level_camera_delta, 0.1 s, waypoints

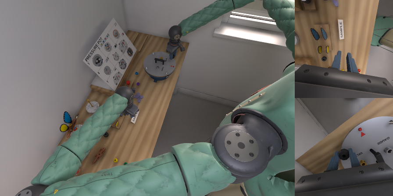R 146 952 906, 0 100 0, -66 0 -75, 30. L -135 892 416, 0 100 0, 82 0 -57, 18. Base. Camera 1073, -4 86 50, 100 4 0

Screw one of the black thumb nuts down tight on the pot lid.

R499501500500555500470 L500501501500500500500 B500500500
